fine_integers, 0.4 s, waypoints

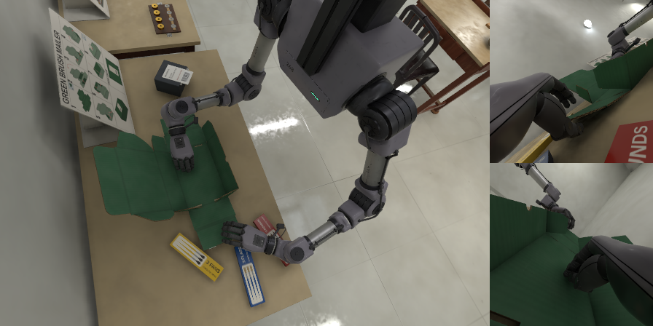R 432 -75 794, 11 42 -90, 23 87 43, 0, tips 12 49 120, 21 49 125, 5 53 126, -11 51 122, -29 52 109. L 432 215 816, 50 -61 -61, -38 48 -79, 40, tips 15 -19 124, 23 -74 126, 5 -74 125, -13 -75 121, -34 -75 109. Base. Camera 585 268 1718, -35 -24 -91, -82 55 17
43220,-7491,79440,3887,29806,6779,0,1193,4877,11994,2059,4935,12503,500,5324,12559,-1111,5105,12167,-2913,5216,10945,43223,21472,81649,-8602,24362,-11869,3970,1535,-1925,12438,2289,-7381,12584,500,-7410,12544,-1328,-7500,12149,-3392,-7493,10905,0,0,0

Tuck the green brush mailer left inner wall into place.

43181,-7543,78462,3949,29897,6662,28,1882,7341,10664,1959,3131,11604,500,4093,11999,-1157,5114,12162,-2919,5219,10947,42936,18778,86384,-8623,24768,-11522,3907,1563,-1936,12438,2325,-7383,12586,500,-7324,12547,-1293,-7507,12145,-3406,-7483,10889,4,-5,-1
